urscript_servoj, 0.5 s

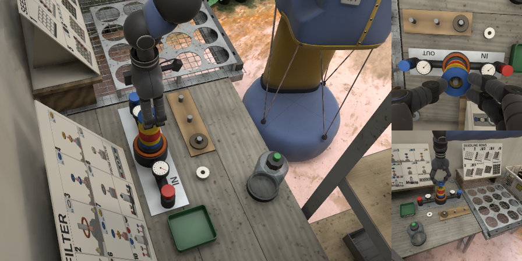R joints -20 136 -1 82 -69 46 84, 668 -765 214, 0 1 -100, 96 27 0, 32, tips 0 -27 176, 15 27 178, -15 27 178. Torso joints 455. Base. Camera 1248 -737 981, -56 9 -82, 7 100 7
servoj([-0.3423, 2.3746, -0.0119, 1.4342, -1.2070, 0.8025, 1.4585])
rq_move(202)
set_thumb([0.000, -0.027, 0.176])
set_index([0.015, 0.027, 0.178])
set_middle([-0.015, 0.027, 0.178])
set_torso([0.455])
set_base([0.000, 0.000, 0.0000])

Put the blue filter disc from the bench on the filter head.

servoj([-0.3503, 2.3396, -0.0011, 1.4668, -1.1840, 0.7549, 1.4919])
rq_move(228)
set_thumb([0.000, -0.018, 0.173])
set_index([0.015, 0.021, 0.176])
set_middle([-0.015, 0.020, 0.176])
set_base([0.000, 0.000, -0.0001])
